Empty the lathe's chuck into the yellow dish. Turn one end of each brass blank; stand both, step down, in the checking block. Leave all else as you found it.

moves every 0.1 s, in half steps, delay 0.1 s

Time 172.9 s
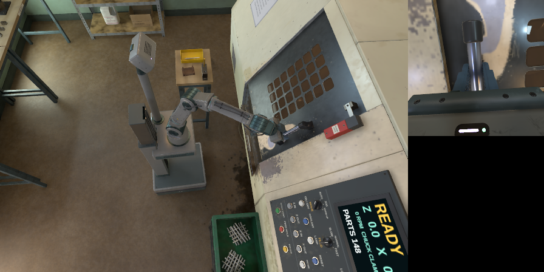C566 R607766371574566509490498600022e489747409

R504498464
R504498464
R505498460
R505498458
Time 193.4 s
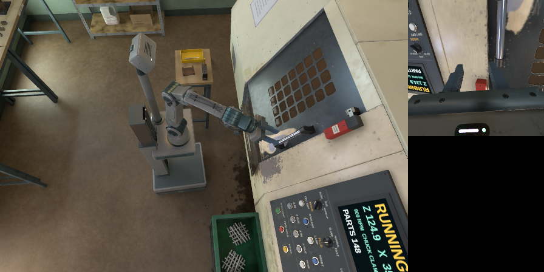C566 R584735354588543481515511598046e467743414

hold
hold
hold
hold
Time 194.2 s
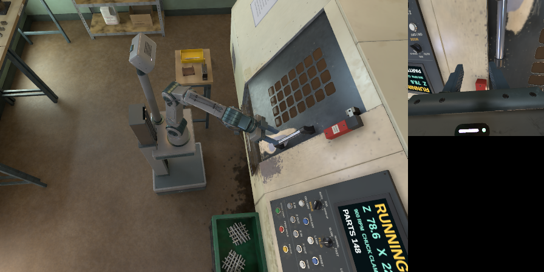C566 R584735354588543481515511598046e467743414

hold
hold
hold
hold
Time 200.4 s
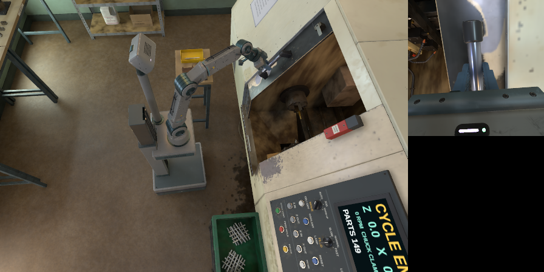C566 R597765479575566505494500600022e481745431

R503500505
R502500498
R497496491
R493496493
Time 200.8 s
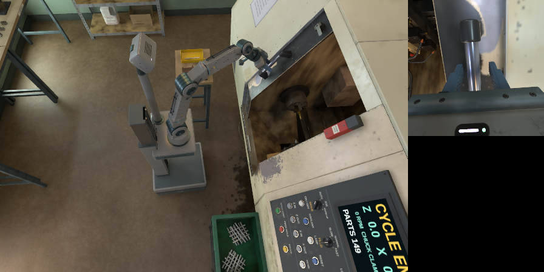C566 R598765479575566506492500600046e481745430

R478490496
R456478495
R432464484500502502500
R426462471497504506500
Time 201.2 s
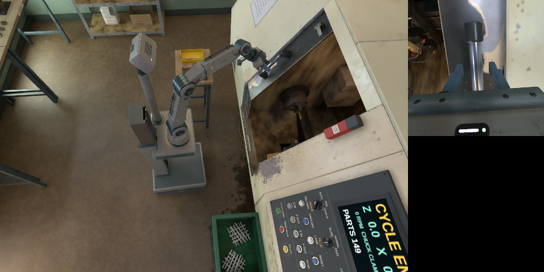C566 R592762478575566506492500600046e474744428

R448470447496506511500
R479484421493510515460
R508494396490514521460
R520498380488516524460
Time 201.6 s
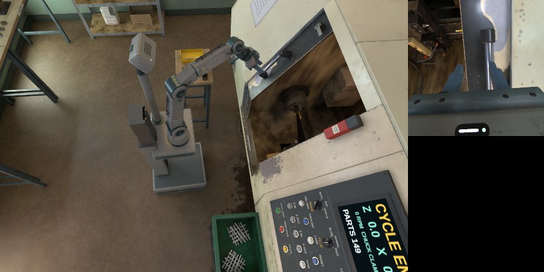C566 R583757465569572499498504600026e470743425

R528500371487518526489
R526502369487518526500
R524502370486518524500
R520504371486516520500
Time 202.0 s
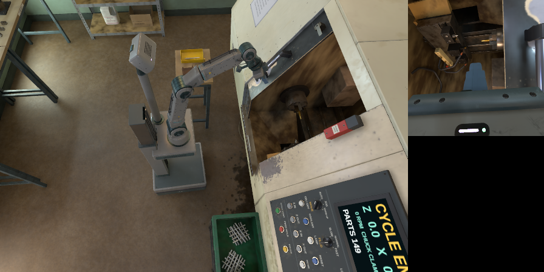C566 R588757442556582486507512599000e478744425

R518506371487516516500
R514508369487514514500
R512510370488514510500
R510512370489512506500
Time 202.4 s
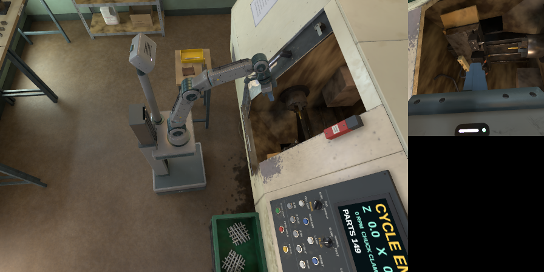C566 R592759411542586472516523596000e490747423

R506514371489512502500
R504516371490510500500
R502520370490510498500
R502522370489508494500
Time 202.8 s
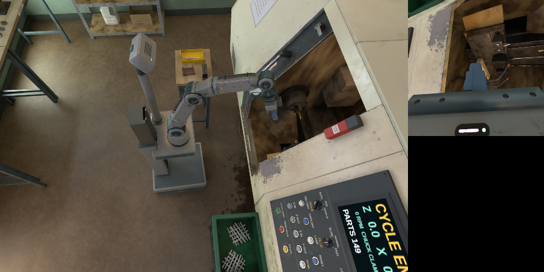C566 R594762385538585463523530592000e493748417

R497522372489508492500
R495522373490508490500
R495524373490506490500
R495524373490506488500
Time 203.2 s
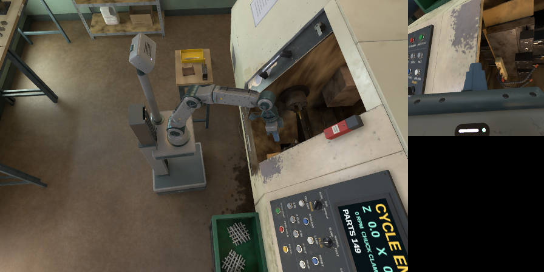C566 R594767358540580455531535589000e492748412

R491524373490504486500
R491526375491504484500
R489528374489504482500
R490530377489504482500
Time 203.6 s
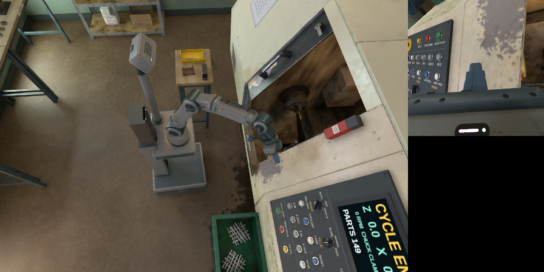C566 R593772331546572449537537585000e493749406

R489530376489502480500
R487530376491502480500
R487530376491502480500
R488530378489502480500
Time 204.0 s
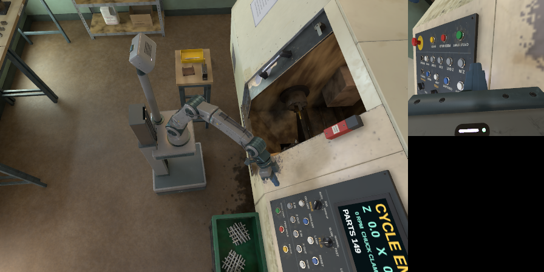C566 R591779305554562443544537582000e495752397

R488530378489502480500
R488530378489502480500
R487530376489502480500
R488532378491502480500
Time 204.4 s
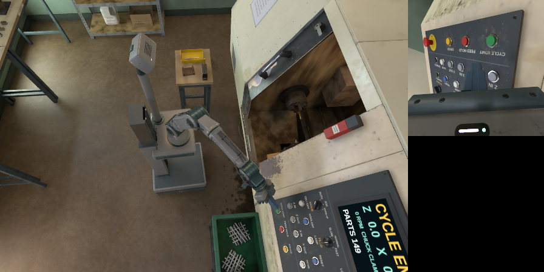C566 R588785280561549438550536579000e496758381

R488532378491502480500
R489532383491502482500
R495528398492502485500
R505526420494500487500
